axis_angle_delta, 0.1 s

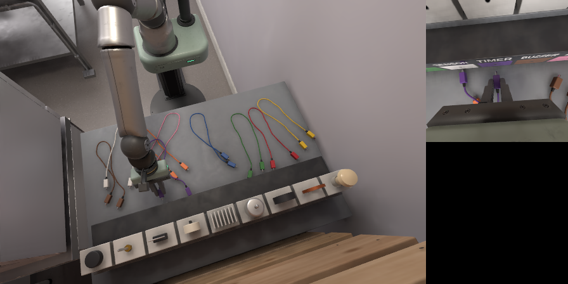R 708 -136 48, 44 1 -90, 0 -100 0, 13. Camera 873 6 804, -35 10 -93, 29 96 0

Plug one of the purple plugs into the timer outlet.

position: 0.4 0.0 -0.6; rotation: -0.45 -0.21 -0.87 0.2; gripper: 0.0
